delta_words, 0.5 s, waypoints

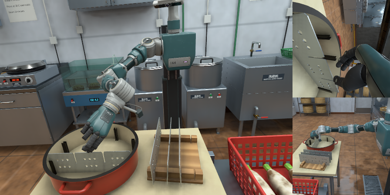R -226 367 515, -70 72 -5, 4 -2 -100, 19, tips 15 30 125, 23 64 125, 6 64 125, -10 40 62, -22 38 57. Camera 495, -3 37 93, 100 8 0

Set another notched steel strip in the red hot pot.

R right 115 up 14 away 28 tipnear 1 ccw 33 tipleft 1t500500500i500500500m500499500r500500503l501501503
